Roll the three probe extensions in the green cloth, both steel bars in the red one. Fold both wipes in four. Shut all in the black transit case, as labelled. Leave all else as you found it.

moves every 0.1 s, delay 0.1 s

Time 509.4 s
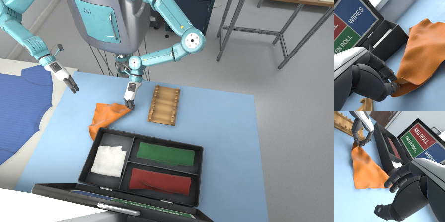C562 R385674373514598485569480431039t515520624i521574626m504574626e307630444 L454696360496598480520520596000t515456622i522444625m504445624e527622399

L487499487500505501500 B494492522
L488500486500504500500e491498490 B494492522
L488500486500504500500 B494492521
L488499488500504500500 B495493520
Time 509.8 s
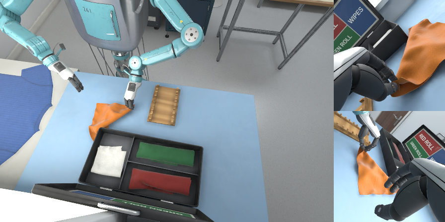C562 R390674374515598486574480436039t515520624i521574626m504574626e307630440 L454695360496598480520521596000t515456622i522444625m504445624e526621406

L489500490500504500500 B495494518
L491501490500504500500 B495494516
L492500491500503500500 B496494515
L492499492499502500500 B497495513
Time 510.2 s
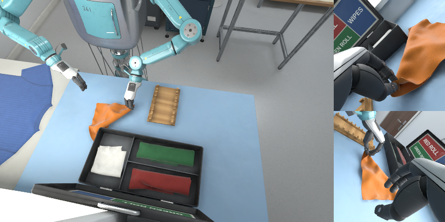C562 R393674376516598487577479440039t515520624i521574626m504574626e307630437 L454695360496598480520520596000t515456622i522444625m504445624e525622411

L493500493499502500500 B497496511
L495500494500502500500 B497497509
L497500496 B498498507
L498500497500501500500 B499498504
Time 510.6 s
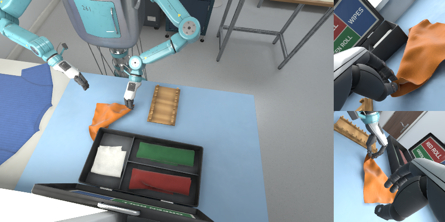C562 R395674377516598488579479442039t515520624i521574626m504574626e307630435 L454695360496598480520521596000t515456622i522444625m504445624e524622414

L499500498 B500499502
hold
hold
hold
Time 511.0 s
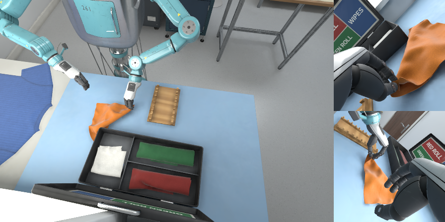C562 R395674376516598488579479442039t515520624i521574626m504574626e307630434 L453695360496598479520521596000t515456622i522444625m504445624e524622414

hold
R501502498501501501500
R504505496501502501500t500501500i500499500m500499500 L500500500
R507508494502503502500
